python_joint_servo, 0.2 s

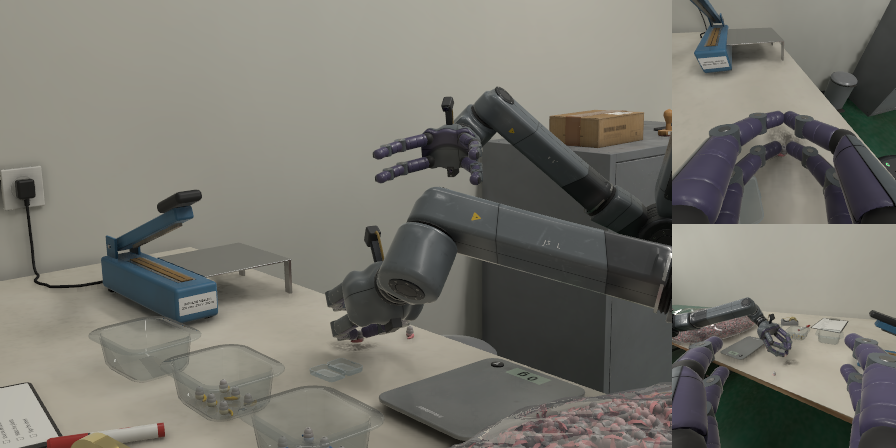R joints 4 12 6 128 86 -80 46, 579 -62 238, 28 95 -12, 96 -29 -2, 151, tips 22 -87 176, 22 87 176, -22 87 176, -22 -87 176. L joints 8 49 -7 104 97 -62 36, 669 245 56, 39 -77 -50, -89 -45 1, 0, tips 22 7 176, 22 -9 175, -22 -12 176, -22 12 176. Torso joints 541. Camera 495 1529 469, 15 -97 -20, -99 -15 -3
right.servo_j([0.064, 0.206, 0.097, 2.235, 1.503, -1.395, 0.807])
right.gripper.move(0.151)
right.move_thumb(0.022, -0.087, 0.176)
right.move_index(0.022, 0.087, 0.176)
right.move_middle(-0.022, 0.087, 0.176)
right.move_ring(-0.022, -0.087, 0.176)
left.servo_j([0.138, 0.851, -0.126, 1.822, 1.685, -1.082, 0.623])
left.gripper.move(0.000)
left.move_thumb(0.022, 0.007, 0.176)
left.move_index(0.022, -0.009, 0.175)
left.move_middle(-0.022, -0.012, 0.176)
left.move_ring(-0.022, 0.012, 0.176)
torso.move(0.541)

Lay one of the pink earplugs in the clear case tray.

left.servo_j([0.167, 0.913, -0.156, 1.881, 1.601, -1.084, 0.791])
left.move_thumb(0.022, 0.004, 0.174)
left.move_index(0.022, -0.005, 0.174)
left.move_middle(-0.022, -0.006, 0.174)
left.move_ring(-0.022, 0.007, 0.174)
